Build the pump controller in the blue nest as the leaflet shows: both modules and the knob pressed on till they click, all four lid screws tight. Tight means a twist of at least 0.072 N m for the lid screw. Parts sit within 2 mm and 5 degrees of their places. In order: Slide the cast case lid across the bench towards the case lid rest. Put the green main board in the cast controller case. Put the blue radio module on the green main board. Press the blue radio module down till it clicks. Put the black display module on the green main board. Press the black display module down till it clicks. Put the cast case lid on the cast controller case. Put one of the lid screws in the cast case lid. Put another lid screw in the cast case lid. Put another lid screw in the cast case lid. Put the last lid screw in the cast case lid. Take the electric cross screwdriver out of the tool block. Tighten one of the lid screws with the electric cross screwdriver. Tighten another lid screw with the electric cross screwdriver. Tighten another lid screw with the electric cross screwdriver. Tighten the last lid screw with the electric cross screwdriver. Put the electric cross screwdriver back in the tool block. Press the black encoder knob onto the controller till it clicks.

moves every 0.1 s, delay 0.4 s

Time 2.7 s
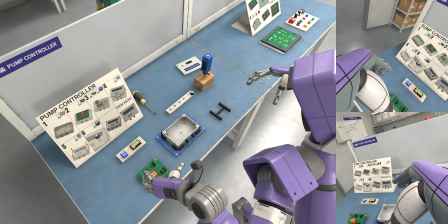C553 R585656389437562453433487573096t515488623i521606624m504606625r487607622e665682436 L494672321498566575597482519096t515512623i521394624m504394625r487393622e548690245

hold
B502498504
B506494513
B512488525
B518481538
B524476549
B528472558
B531470564
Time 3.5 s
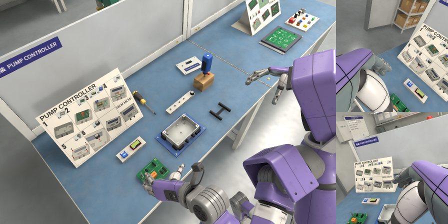C553 R583656390439562451430487571096t515488623i521606624m504606625r487607622e662682441 L495672318495566575596482522096t515512623i521394624m504394625r487393622e552690245

B534468569
B534468568
B534467569
B532469566
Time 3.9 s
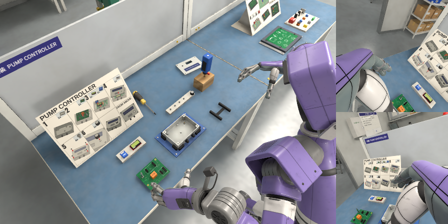C553 R576656396448562441419487558096t515488623i521606624m504606625r487607622e645682459 L501672310483566573591482538096t515512623i521394624m504394625r487393622e570690248

B528472559
B524477549
B519482539
B513487528
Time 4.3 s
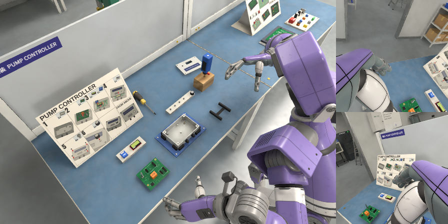C553 R566656402461562432409487540096t515488623i521606624m504606625r487607622e621682478 L510671303468566568581482556096t515512623i521394624m504394625r487393622e590690256

B507493515
hold
hold
hold
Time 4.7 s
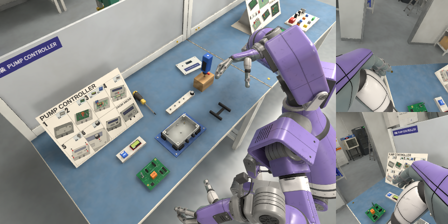C553 R559656405470562427405487529096t515488623i521606624m504606625r487607622e604682486 L516672299460567563573482566096t515512623i521394624m504394625r487393622e601690262

hold
hold
hold
R500500499499500499500
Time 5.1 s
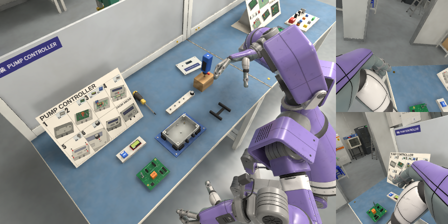C553 R559656404470562427405487528096t515488623i521606624m504606625r487607622e603682486 L516672298460566563573482566096t515512623i521394624m504394625r487393622e602690262

R500499497496500498500e501500501
R500498496493499497500e504499502
R500497494491499496500e504499503
R500496493488499495500e506499504
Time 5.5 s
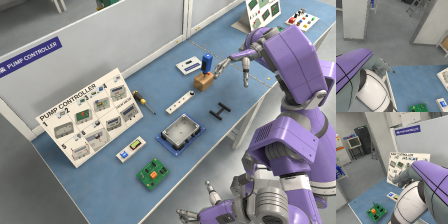C553 R559656404470562427405487528096t515488623i521606624m504606625r487607622e603682486 L516672299460566563573482566096t515512623i521394624m504394625r487393622e602690262

R500495492485499494500e508499505
R500494491482499491500e508498505
R499492491479499489500e508499505
R499490492476499488500e511499506
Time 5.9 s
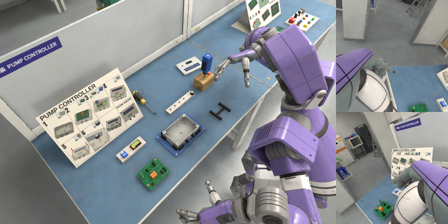C553 R559654401475553419404497528096t515488623i521606624m504606625r487607622e605682488 L516672299460566563573482566096t515512623i521394624m504394625r487393622e602690262

R499489494474499486500e513499507
R498486496471500483500e514497508
R496483499467500481500e515497507
R493481505464500478500e517499508
